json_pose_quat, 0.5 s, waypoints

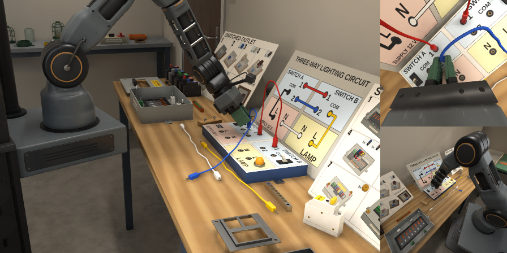R 534 -185 85, 38 -51 -77, -80 -60 0, 11. Base. Camera -266 -1045 492, 54 77 -35, 82 -57 1
{"arm": {"position": [0.534, -0.185, 0.085], "rotation": [0.149, 0.841, -0.422, 0.303], "gripper": 0.011}, "base": [0.000, 0.000, 0.000]}

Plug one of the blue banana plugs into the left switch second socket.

{"arm": {"position": [0.535, -0.184, 0.073], "gripper": 0.000}}
